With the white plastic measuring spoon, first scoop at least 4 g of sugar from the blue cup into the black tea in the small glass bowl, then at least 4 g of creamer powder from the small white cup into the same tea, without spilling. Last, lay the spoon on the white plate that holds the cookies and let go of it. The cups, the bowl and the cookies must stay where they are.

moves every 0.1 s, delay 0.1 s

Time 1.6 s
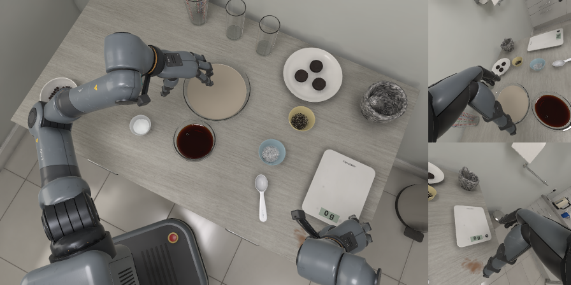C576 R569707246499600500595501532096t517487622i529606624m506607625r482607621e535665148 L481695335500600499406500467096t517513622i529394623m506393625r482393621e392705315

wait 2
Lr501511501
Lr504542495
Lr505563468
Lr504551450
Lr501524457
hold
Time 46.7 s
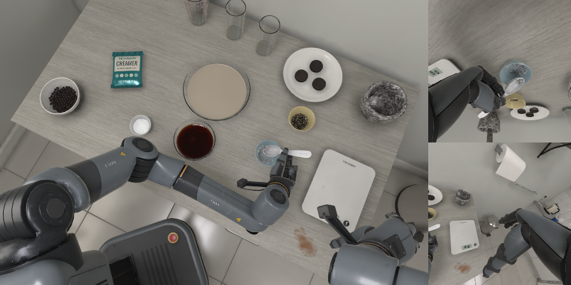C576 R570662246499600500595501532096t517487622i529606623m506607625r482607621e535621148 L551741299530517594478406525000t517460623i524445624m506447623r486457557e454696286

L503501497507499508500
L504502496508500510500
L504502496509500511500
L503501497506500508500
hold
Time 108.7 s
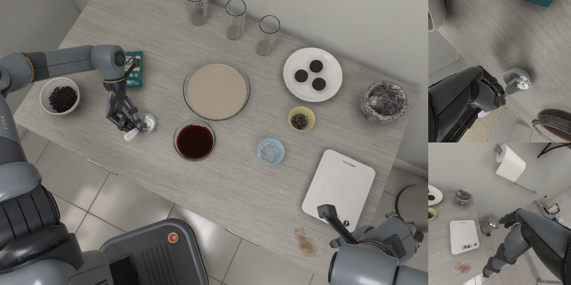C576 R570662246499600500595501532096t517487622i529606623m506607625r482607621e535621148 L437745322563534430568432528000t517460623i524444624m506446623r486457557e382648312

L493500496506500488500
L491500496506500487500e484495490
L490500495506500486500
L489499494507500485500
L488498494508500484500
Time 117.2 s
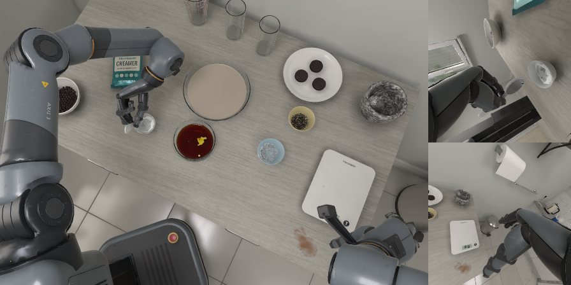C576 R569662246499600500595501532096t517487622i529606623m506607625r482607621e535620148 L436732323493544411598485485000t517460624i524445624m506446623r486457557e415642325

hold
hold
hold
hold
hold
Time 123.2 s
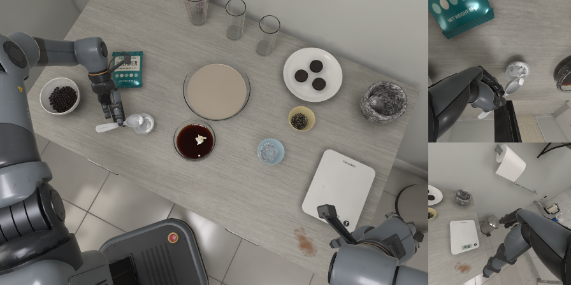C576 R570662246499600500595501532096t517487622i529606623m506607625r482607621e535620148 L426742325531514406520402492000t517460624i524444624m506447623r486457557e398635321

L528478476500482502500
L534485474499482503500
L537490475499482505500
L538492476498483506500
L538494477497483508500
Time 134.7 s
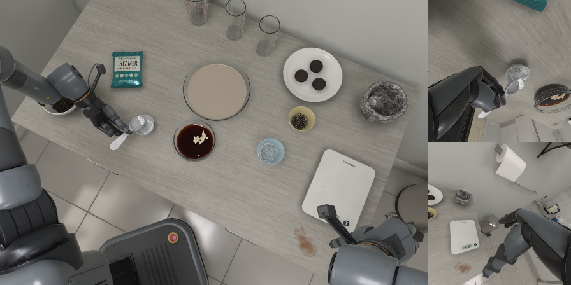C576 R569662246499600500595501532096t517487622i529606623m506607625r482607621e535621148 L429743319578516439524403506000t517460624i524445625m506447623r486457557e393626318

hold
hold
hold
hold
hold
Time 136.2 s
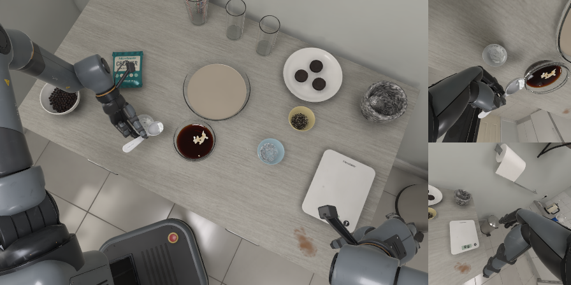C576 R570662246499600500595501532096t517487622i529606623m506607625r482607621e535621148 L450732311561518423533406504000t517460624i524445625m506447623r486457557e402619319

L535493492497509515500
L529494495497507516500
L524495496498506517500
L518496497498505518500
L515496499498504518500
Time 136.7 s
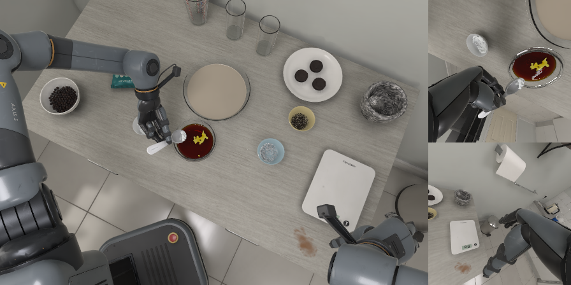C576 R569662246499600500595501532096t517487622i529606623m506607625r482607621e535621148 L466729308542529414559419502000t517460624i524445625m506447623r486457557e400636322

L513497499501502517500
L513498497504500517500
L513499496506499517500
L514499496507499517500
L514500496507498517500
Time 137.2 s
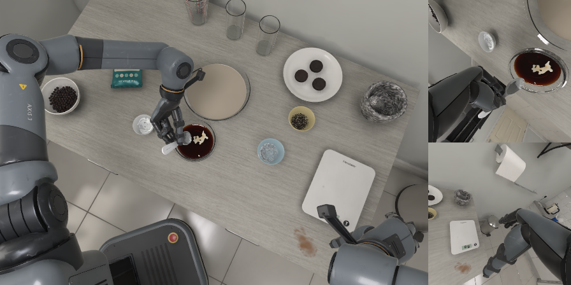C576 R569662246499600500595500532096t517487622i529606623m506607625r482607621e535621148 L473729307528545415582443498000t517460624i524445625m506447623r486457557e409646324

L513501495507498516500
L512501495506497516500
L511502495506497516500
L511502495506496516500
L511503495506496516500
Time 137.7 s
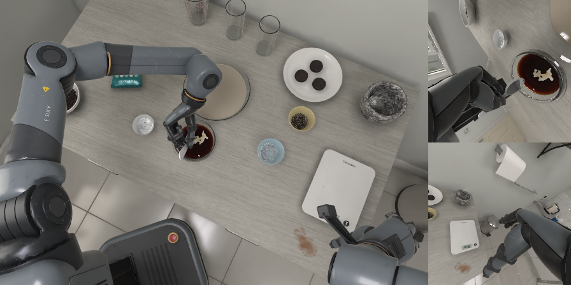C576 R569662246499600500595500532096t517487622i529606623m506607625r482607621e535621148 L479730305515562423596472497000t517460624i524445625m506447623r486457557e421654324

L511504496506495516500
L511504496506495516500
L511504497505494516500e527509496
L510505497505494516500e529505496
L510504498505494516500e527506494
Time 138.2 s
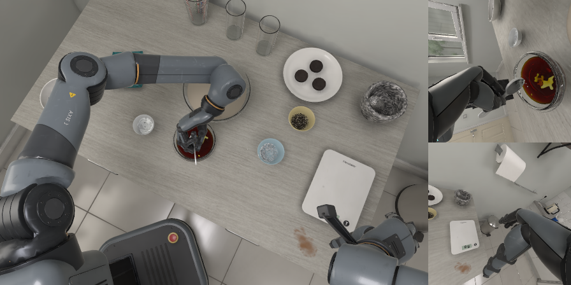C576 R569662246499600500595500532096t517487622i529606623m506607625r482607621e535621148 L485732303501572431600503506000t517460624i524445625m506447623r486457557e435659322

L510505499505493516500e527506493
L510506499504492515500e530503493
L509505499504493514500e529498493
L506503500503496508500e518497495
hold
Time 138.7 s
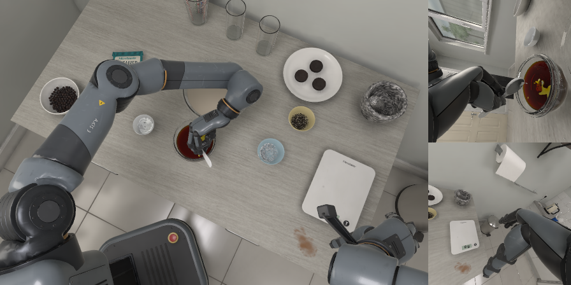C576 R570662246499600500595500532096t517487622i529606623m506607625r482607621e535621148 L490735303488576436593530519000t517460624i524445625m506447623r486457557e449660318

hold
L499499500500500500500
hold
L500500500
hold
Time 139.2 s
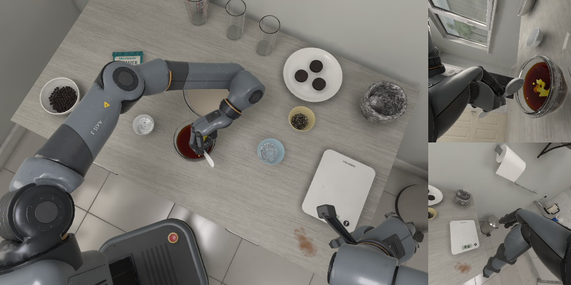C576 R569662246499600500595501532096t517487622i529606623m506607625r482607621e535621148 L490735303488576436593531519000t517460624i524445625m506447623r486457557e449660318

hold
hold
hold
hold
hold
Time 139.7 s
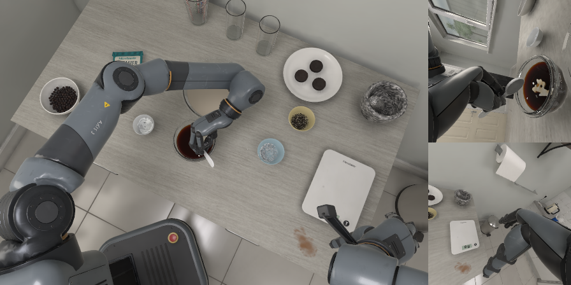C576 R569662246499600500595501532096t517487622i529606623m506607625r482607621e535621148 L490735303488576436593531519000t517460624i524445625m506447623r486457557e449660318

L487489503496506497500
L472480507493512493500
L462481511491514491500e471469515
L456487513490514491500e471469512
L453493515490514492500e471475509
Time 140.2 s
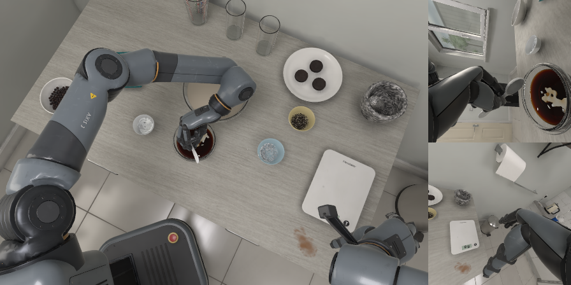C576 R569662246499600500595501532096t517487622i529606623m506607625r482607621e535620148 L477728306485571431598521501000t517460624i524445625m506447623r486457557e437649324

L452497516490514492500
L453500518489513492500
L452501519489513493500
L452505519489513493500
L454508520488513494500
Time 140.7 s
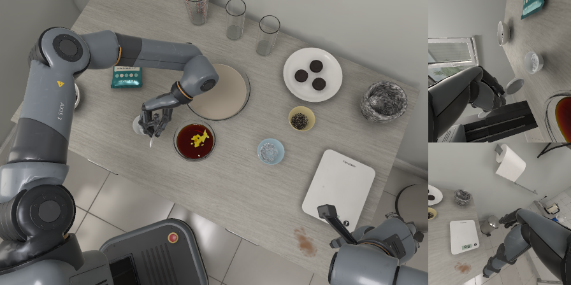C576 R569662246499600500595501532096t517487622i529606623m506607625r482607621e535621148 L450727316477559423596503473000t517460624i524445625m506447623r486457557e422639326

L461514519487513494500
L469518516488512494500
L482513509493508496500
L494504503
hold
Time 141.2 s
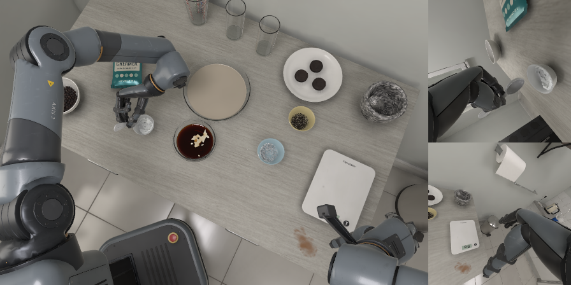C576 R569662246499600500595501532096t517487622i529606623m506607625r482607621e535621148 L433734323467546418589487457000t517460624i524445625m506447623r486457557e419640326

hold
hold
hold
hold
hold
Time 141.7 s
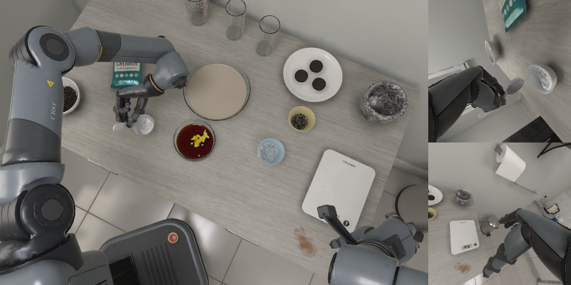C576 R569662246499600500595501532096t517487622i529606623m506607625r482607621e535621148 L433733323467547418589487457000t517460624i524445625m506447623r486457557e419640326

hold
hold
L500500500
L500502501500500501500
L502514503501500502500
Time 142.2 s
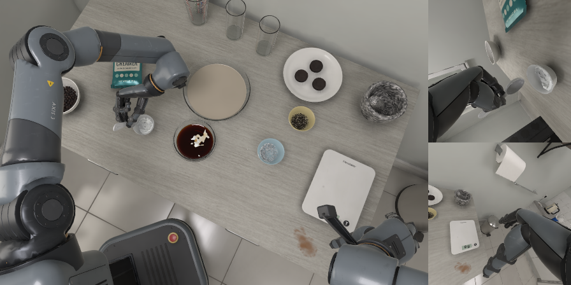C576 R569662246499600500595501532096t517487622i529606623m506607625r482607621e535621148 L433733323467547418589488457000t517460624i524445625m506447623r486457557e419640326

L503525504502500503500
L504524502
L503516500500500501500
L496507501
L489502503
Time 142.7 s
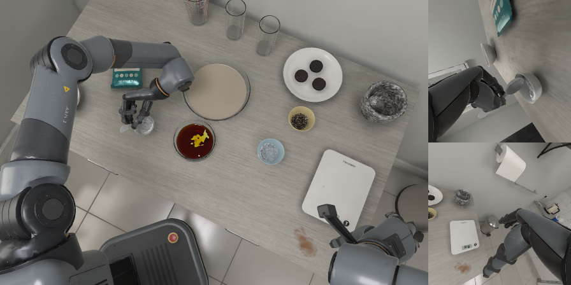C576 R570662246499600500595501532096t517487622i529606623m506607625r482607621e535621148 L435743324465546419590491457000t517460624i524445625m506447623r486457557e424649325

L486500505
L487500505
L494502503
L501504500
L505503498
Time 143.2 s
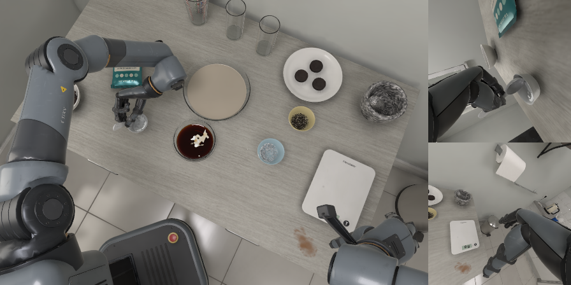C576 R569662246499600500595501532096t517487622i529606623m506607625r482607621e535621148 L430744326465547419590491457000t517460624i524445625m506447623r486457557e423649325

L507502497
L508501496
L508500496
L508500496
L509500496
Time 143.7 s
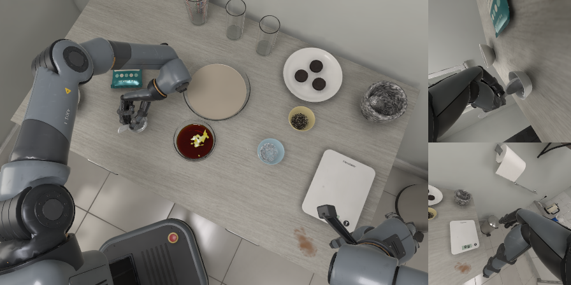C576 R569662246499600500595501532096t517487622i529606623m506607625r482607621e535621148 L433745325465547419590491457000t517460624i524445625m506447623r486457557e425650325

L509499497
L508499497
L507499497500500499500
L506498497499500498500
L504497498499500497500
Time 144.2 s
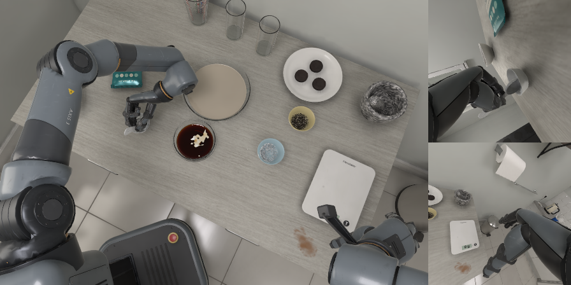C576 R569662246499600500595501532096t517487622i529606623m506607625r482607621e535621148 L438745323465547419589490456000t517460624i524445625m506447623r486457557e426651325

L503498498498500496500
L502498499497500493500
L499498500496500490500
L496498502494501487500
L494499504493501485500
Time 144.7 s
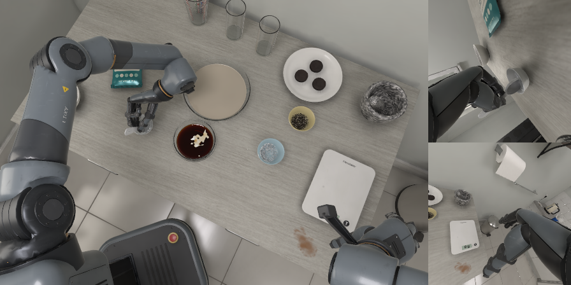C576 R570662246499600500595501532096t517487622i529606623m506607625r482607621e535621148 L439744322471546416587476457000t517460624i524445625m506447623r486457557e421646325

L492500504492501484500
L492501504492500484500
L493502505492500484500
L493502504492501484500
L494502504492500484500
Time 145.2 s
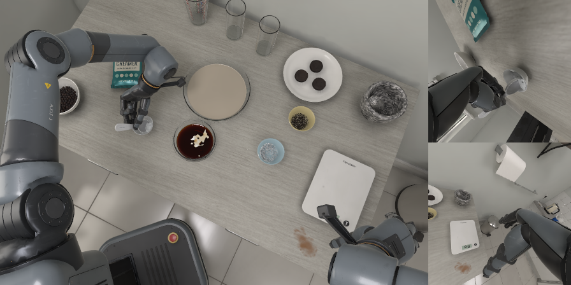C576 R569662246499600500595501532096t517487622i529606623m506607625r482607621e535621148 L435744325483540410574445462000t517460624i524445625m506447623r486457557e414642325

L495502503493499485500
L494502503494499487500
L495502502494499488500
L496502501495498489500
L496501500496497491500
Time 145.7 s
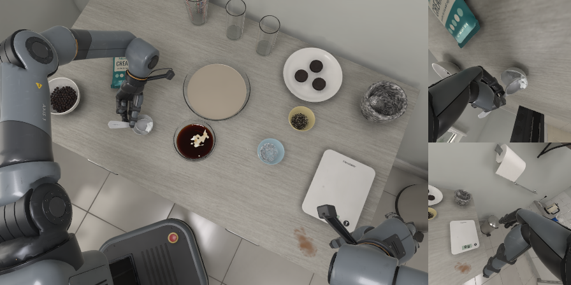C576 R569662246499600500595501532096t517487622i529606623m506607625r482607621e535621148 L433745326494531405557423471000t517460624i524445625m506447623r486457557e409641324

L494500501496497491500
L492499502496497490500
L490499502496497488500
L490499501496497487500
L490498501496496487500
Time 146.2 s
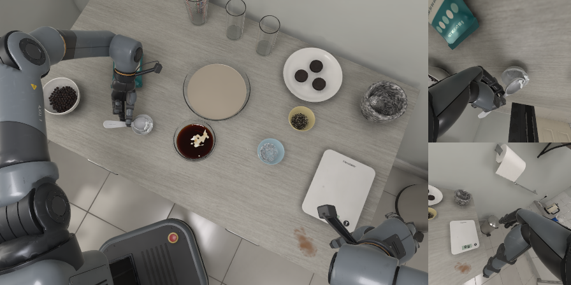C576 R569662246499600500595501532096t517487622i529606623m506607625r482607621e535621148 L429745326504524403542411480000t517460624i524445625m506447623r486457557e405640323

L491496501497496488500
L492495501497496488500
L494495500497496489500
L496498500498498494500
hold
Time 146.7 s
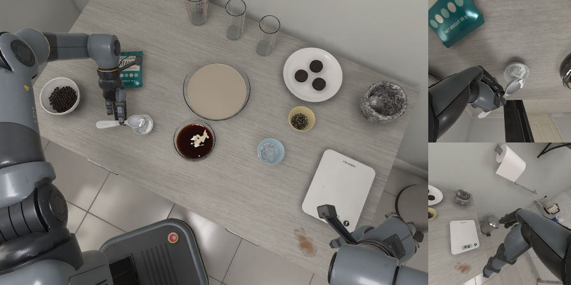C576 R569662246499600500595501532096t517487622i529606623m506607625r482607621e535621148 L426742327516516403522403488000t517460624i524445625m506447623r486457557e401639322

L500500499
hold
hold
hold
hold
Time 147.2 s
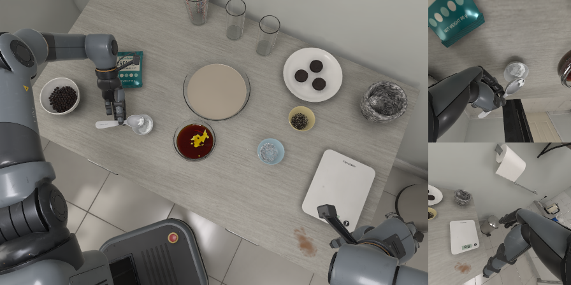C576 R569662246499600500595501532096t517487622i529606623m506607625r482607621e535621148 L425742327516515402522403488000t517460624i524445625m506447623r486457557e401639322

hold
hold
hold
hold
L505490493500492500500
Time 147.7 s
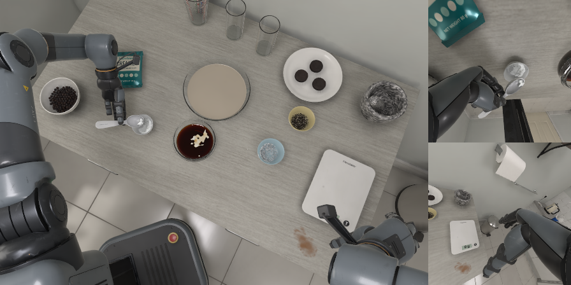C576 R569662246499600500595501532096t517487622i529606623m506607625r482607621e535621148 L425742327516515402522403488000t517460624i524445625m506447623r486457557e401639322

L510481486500485500500
L515481482500482501500
L520486480500482501500
L524490480500482501500
L526493480499482502500
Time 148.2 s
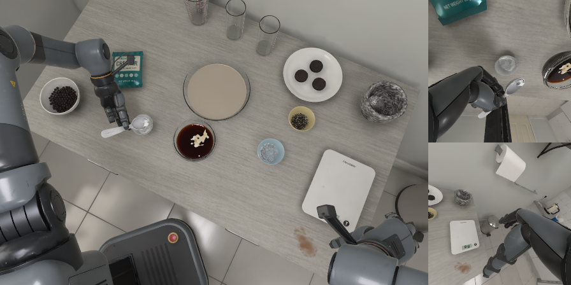C576 R569662246499600500595501532096t517487622i529606623m506607625r482607621e535621148 L434735319542516411526403495000t517460624i524445625m506447623r486457557e400624320

L526494480499482503500
L527495480499482504500
L528495481498482505500
L529496482498483505500
L528496483498484506500
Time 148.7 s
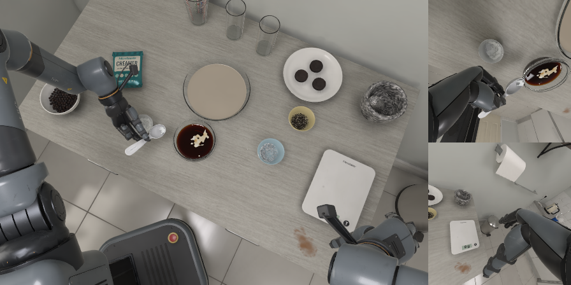C576 R569662246499600500595501532096t517487622i529606623m506607625r482607621e535621148 L451732309568518429533406507000t517460624i524445625m506447623r486457557e402616318

L528496484497484507500
L527496486495484507500
L526496488494485508500
L524497490494487509500
L522496493492488509500
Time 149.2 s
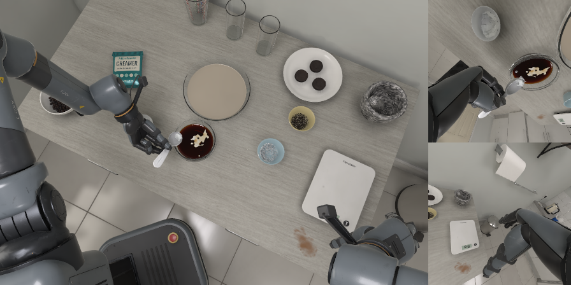C576 R569662246499600500595501532096t517487622i529606623m506607625r482607621e535621148 L466730302583524450541412525000t517460624i524445625m506447623r486457557e403614318

L519496496491489510500
L516496498490490511500
L514496501489492511500
L512497505489495512500
L512498507489498513500
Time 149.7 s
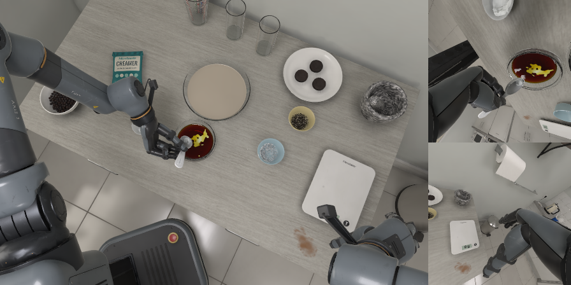C576 R569662246499600500595501532096t517487622i529606623m506607625r482607621e535621148 L476728301585533460551429549000t517460624i524445625m506447623r486457557e403618319

L512498508490499514500
L511499508490499515500
L511500508490499516500
L511501508491498516500e509524506
L511501507491498515500
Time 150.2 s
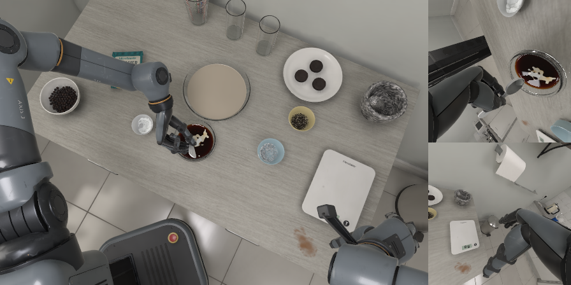C576 R569662246499600500595500532096t517487622i529606623m506607625r482607621e535621148 L482729306575548454566456561000t517460624i524445625m506447623r486457557e405630323

L511501507491498515500
L510502507490497515500
L510503506490497515500
L509503505490497514500
L509503506490497514500
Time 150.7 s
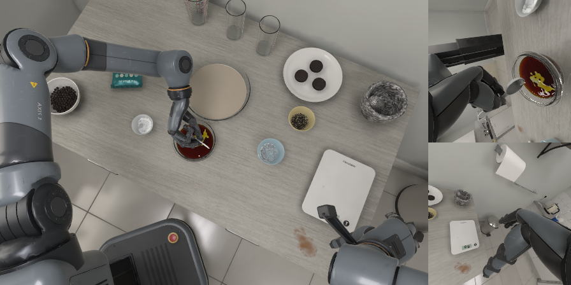C576 R569662246499600500595500532096t517487622i529606623m506607625r482607621e535621148 L487730309562558447571488570000t517460624i524445625m506447623r486457557e414645325

L509504507490496514500
L509504507490496514500
L508504506490496513500
L508505506490495513500
L507504506491495513500
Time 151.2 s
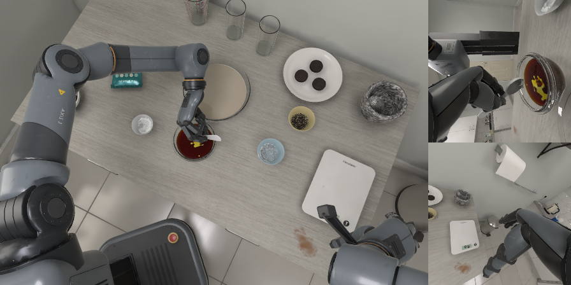C576 R569662246499600500595500532096t517487622i529606623m506607625r482607621e535621148 L491732313550562439564521574000t517460624i524445625m506447623r486457557e425658323

L504503504494497508500
hold
hold
L499499500501500500500
L500500500
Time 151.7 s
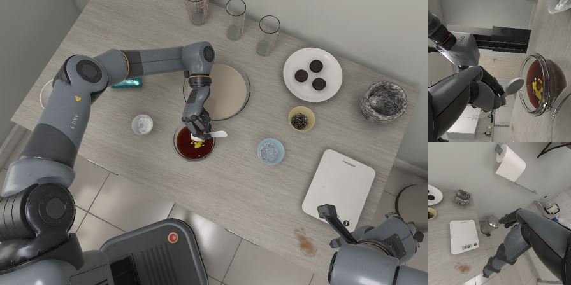C576 R569662246499600500595501532096t517487622i529606623m506607625r482607621e535621148 L492733314546562436559532574000t517460624i524445625m506447623r486457557e428661322

hold
hold
hold
hold
L481488501502504494500
